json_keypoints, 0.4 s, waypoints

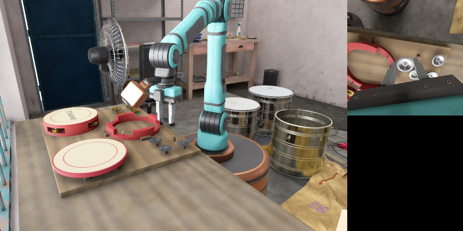R 526 296 90, 0 0 -100, -38 92 0, 42. Camera 931 1053 424, -47 -81 -35, -87 50 0
{"arm": {"points": [526.9, 295.3, 210.1, 538.4, 266.7, 90.0, 514.4, 324.4, 90.3]}}

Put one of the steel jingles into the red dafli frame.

{"arm": {"points": [534.8, 237.7, 199.3, 546.2, 210.0, 79.3, 522.8, 265.6, 79.4]}}
